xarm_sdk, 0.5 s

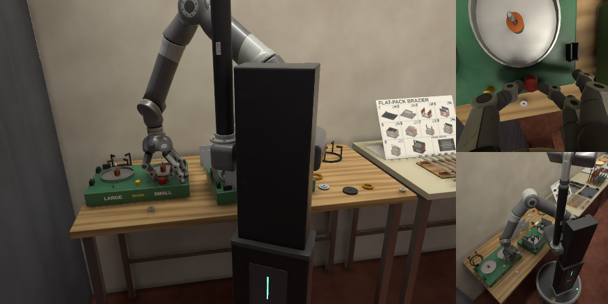R 115 504 96, 1 -4 -100, 26 -97 4, 25, tips 0 -28 176, 30 87 179, 0 21 178, -30 88 179. Base. Camera -921 -193 656, 87 35 -36, 36 -93 -3
arm.set_servo_cartesian([115.0, 503.9, 95.5, 177.8, -0.1, 14.8])
arm.set_gripper_position(142)
arm.move_thumb(0.0, -27.7, 176.2)
arm.move_index(30.3, 87.3, 179.5)
arm.move_middle(0.0, 21.0, 178.1)
arm.move_ring(-30.3, 87.8, 179.0)
base.move(0.0, 0.0, 0.0)

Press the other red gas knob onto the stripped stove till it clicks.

arm.set_servo_cartesian([113.7, 503.1, 115.3, 177.8, 0.0, 14.9])
arm.set_gripper_position(83)
arm.move_thumb(0.0, -22.0, 175.3)
arm.move_index(30.3, 124.4, 156.9)
arm.move_middle(0.0, 17.3, 177.9)
arm.move_ring(-30.3, 124.9, 156.6)
